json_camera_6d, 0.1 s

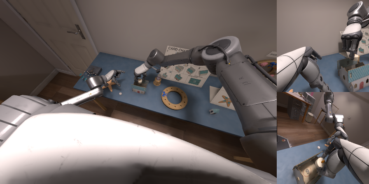R 10 -96 754, -1 49 87, -97 19 -12, 18, tips 14 25 134, 16 70 135, 7 48 68, -11 47 60. L -139 -112 780, 59 26 76, -25 96 -13, 73, tips 9 10 133, 17 -112 134, 6 -47 80, -11 -43 71. Base. Head 18 61. Camera 764, 0 -48 -88
{"right": {"position": [0.010, -0.096, 0.754], "rotation": [0.222, 0.852, -0.473, -0.975, 0.187, -0.120], "gripper": 0.018, "thumb": [0.014, 0.025, 0.134], "index": [0.016, 0.070, 0.135], "middle": [0.007, 0.048, 0.068], "ring": [-0.011, 0.047, 0.060]}, "left": {"position": [-0.139, -0.112, 0.780], "rotation": [0.765, 0.115, -0.634, -0.253, 0.959, -0.130], "gripper": 0.073, "thumb": [0.009, 0.010, 0.133], "index": [0.017, -0.112, 0.134], "middle": [0.006, -0.047, 0.080], "ring": [-0.011, -0.043, 0.071]}, "base": [0.000, 0.000, 0.000], "head": [0.321, 1.065]}

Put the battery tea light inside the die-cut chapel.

{"right": {"position": [0.010, -0.093, 0.760], "rotation": [0.209, 0.858, -0.470, -0.978, 0.173, -0.120], "gripper": 0.004, "thumb": [0.013, 0.037, 0.132], "index": [0.018, 0.060, 0.133], "middle": [0.007, 0.048, 0.068], "ring": [-0.011, 0.046, 0.060]}, "left": {"position": [-0.139, -0.112, 0.779], "rotation": [0.765, 0.116, -0.633, -0.253, 0.959, -0.130], "gripper": 0.073, "thumb": [0.009, 0.009, 0.133], "index": [0.017, -0.112, 0.134], "middle": [0.006, -0.047, 0.080], "ring": [-0.011, -0.043, 0.072]}, "base": [0.000, 0.000, 0.000], "head": [0.319, 1.064]}
